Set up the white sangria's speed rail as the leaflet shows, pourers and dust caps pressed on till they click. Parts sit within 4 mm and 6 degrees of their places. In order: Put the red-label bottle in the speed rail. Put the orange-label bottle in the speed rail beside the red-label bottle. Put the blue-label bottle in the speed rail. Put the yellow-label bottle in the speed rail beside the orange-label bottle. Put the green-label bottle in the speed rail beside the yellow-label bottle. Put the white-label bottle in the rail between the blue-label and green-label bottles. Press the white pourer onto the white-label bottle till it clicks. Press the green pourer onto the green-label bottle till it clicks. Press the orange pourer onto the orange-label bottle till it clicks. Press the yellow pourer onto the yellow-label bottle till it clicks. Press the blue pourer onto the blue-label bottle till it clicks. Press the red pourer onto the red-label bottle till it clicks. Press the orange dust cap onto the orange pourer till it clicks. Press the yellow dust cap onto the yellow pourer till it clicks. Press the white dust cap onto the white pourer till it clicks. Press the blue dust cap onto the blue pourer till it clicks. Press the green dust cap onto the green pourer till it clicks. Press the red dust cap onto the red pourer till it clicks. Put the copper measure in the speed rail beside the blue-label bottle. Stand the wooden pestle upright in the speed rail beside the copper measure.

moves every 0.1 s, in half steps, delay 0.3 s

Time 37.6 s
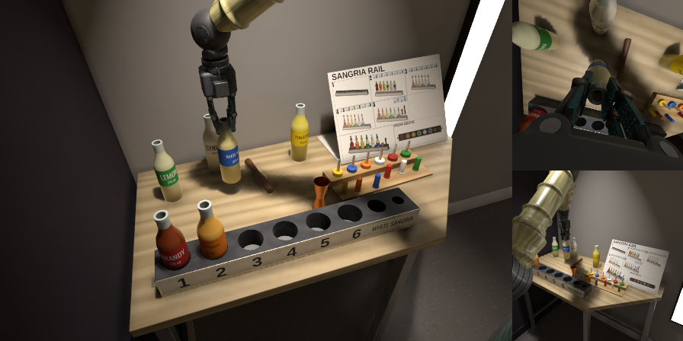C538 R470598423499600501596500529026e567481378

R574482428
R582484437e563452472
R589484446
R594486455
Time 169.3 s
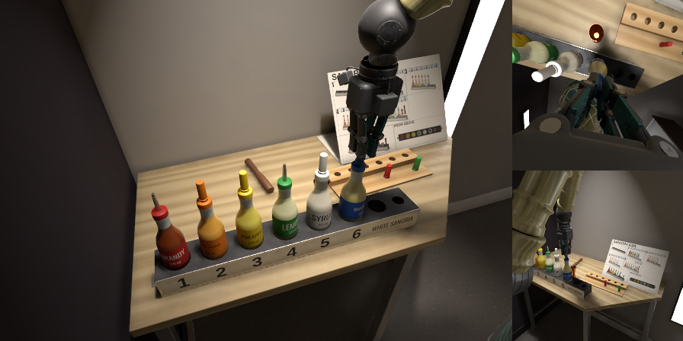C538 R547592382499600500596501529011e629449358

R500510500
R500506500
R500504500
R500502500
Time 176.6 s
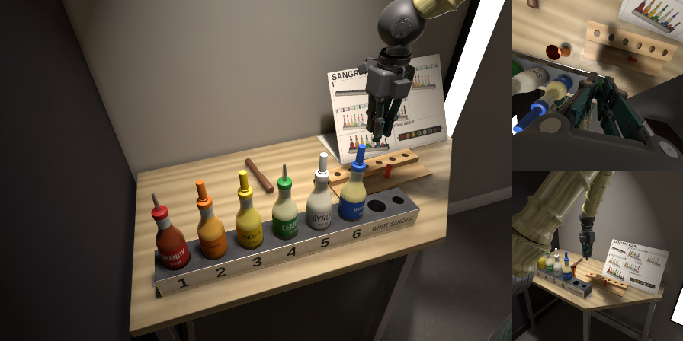C538 R562597408500600500596500529011e645460369

R413462446e445482482
R413464446e443484482
R413466446e440486481
R411468447e438488479
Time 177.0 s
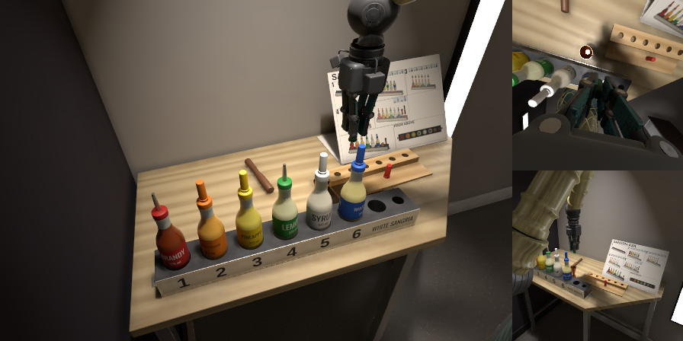C538 R546589398500600500596500529011e632454364

R411470447e436490479
R413478446e435492482
R418486450e435496484
R437498461e446502490
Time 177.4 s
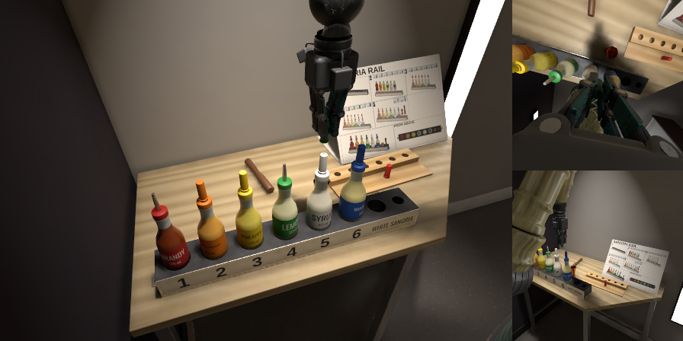C538 R527581386500600500596500529011e618450359

R460510476e463504497
R480514489e478506503
R493510497e490504503
R498506500500500500500e496502503
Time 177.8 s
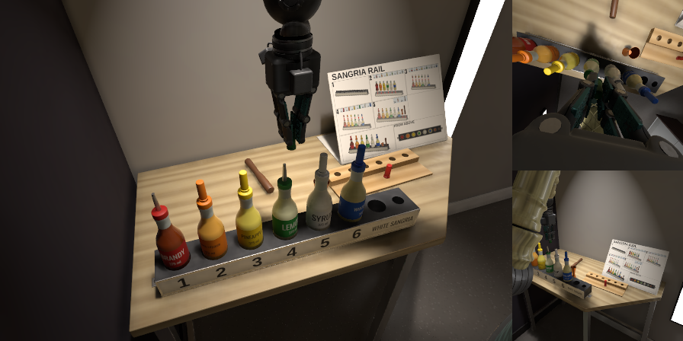C538 R509577375500600500596500529011e604449355

R500502500e498500500
hold
hold
hold
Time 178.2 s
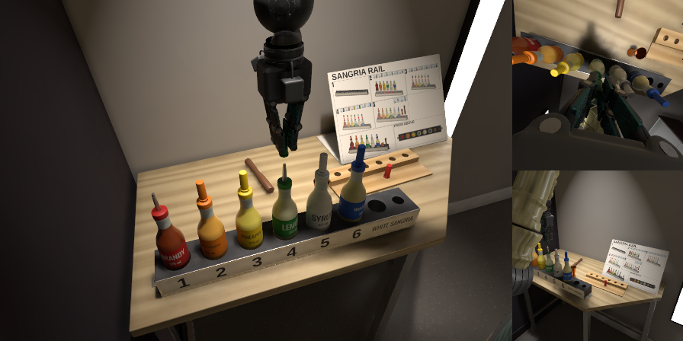C538 R505579372500600500596500529011e601450355

R500510490
R502520484
R502524488
R501524494
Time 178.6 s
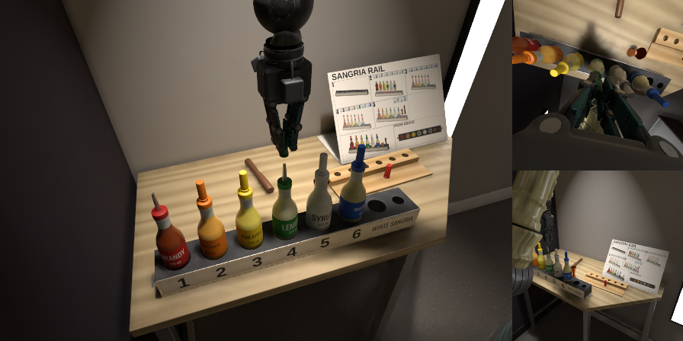C538 R505580372500600500596500529011e601450355

R500528498
R500534500e481510511
R500538500e480512513
R500538500e479512509
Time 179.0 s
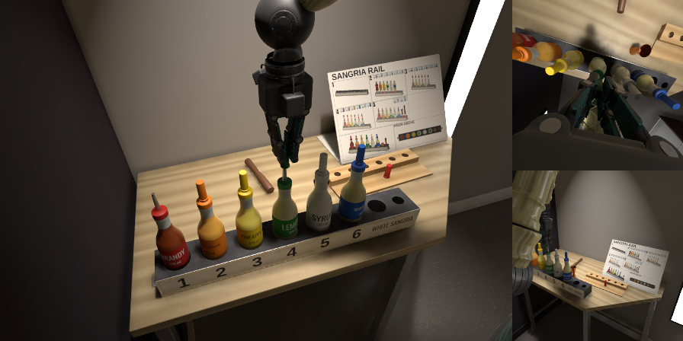C538 R505585370500600500596500529011e598450355

R500530500e481508505
R500522498e484506502
R502514500e492504501
Re494504501
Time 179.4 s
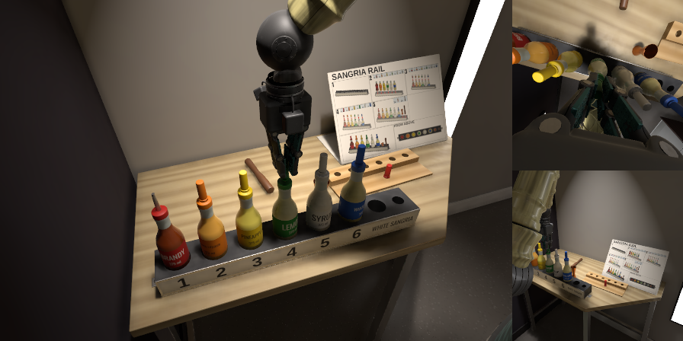C538 R505594370500600500596500529011e593452357

R502510500
R502506500
R502502500
R500500500
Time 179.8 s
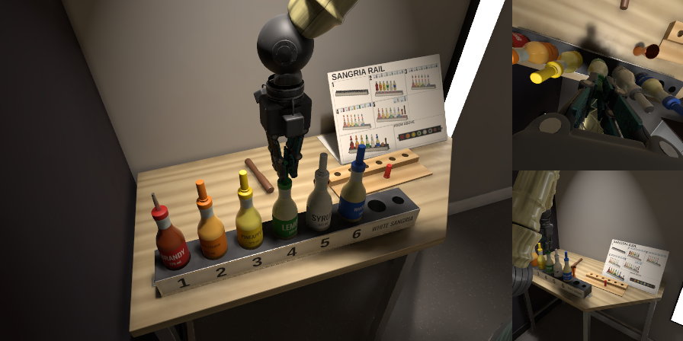C538 R505594370499600500596501529011e592453358

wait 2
R502498500500500500521
hold
R500496500
R500492500502500500504
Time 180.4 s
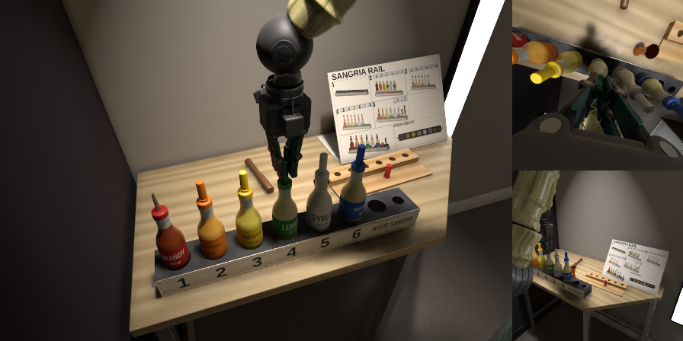C538 R505594370500600500596500529011e592453357

R500470498
R502446500e535486493
R509422505e555482492
R520412513e567482490
